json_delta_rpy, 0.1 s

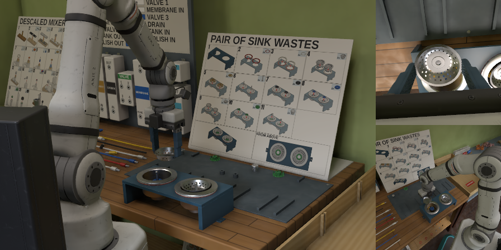R 467 -69 129, 1 0 -100, -40 -92 0, 74. Camera -828 -525 618, 92 27 -29, 27 -96 -5

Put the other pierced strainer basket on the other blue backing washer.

{"arm": {"position": {"x": -7.8, "y": 0.2, "z": -1.6}, "grip": 0.62}}
